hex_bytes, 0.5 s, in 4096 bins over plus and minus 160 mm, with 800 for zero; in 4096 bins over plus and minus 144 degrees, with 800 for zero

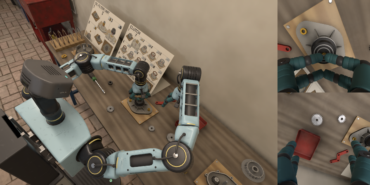R 220 669 477, 0 100 0, -88 0 48, 112, tips 19 -66 131, 19 66 131, -19 66 131, -19 -66 131. L 41 782 617, 0 100 0, -99 0 -17, 1, tips 18 8 108, 19 -9 108, -19 -7 108, -19 6 108. Base. Camera 850, 4 76 65, 100 -5 0

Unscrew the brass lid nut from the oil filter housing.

80080080080080080000080080080080080080080080080080080080085B8B48008047FE53CFFE800800800800800800800800800800800800800800800
